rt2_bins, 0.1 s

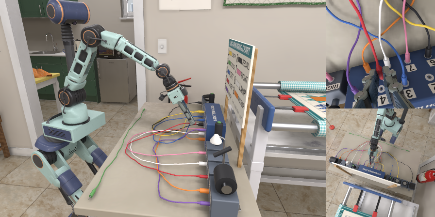R 658 127 117, 48 13 -87, -26 97 0, 11. Base. Camera 918 -838 548, -37 86 -35, 92 39 0

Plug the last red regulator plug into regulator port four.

0 133 126 128 128 128 128 255 128 128 128
